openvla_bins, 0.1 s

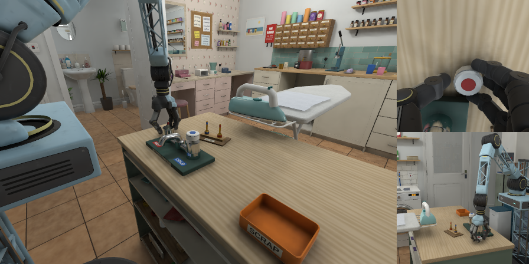R -166 -17 932, 1 92 40, 78 -26 57, 53, tips 0 -33 175, 30 22 176, 0 44 179, -30 17 175. Camera 386, -1 -92 -40

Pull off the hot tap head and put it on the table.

128 120 124 128 128 128 128 128 125 128 128 135 127 128 132 128 128 135 128
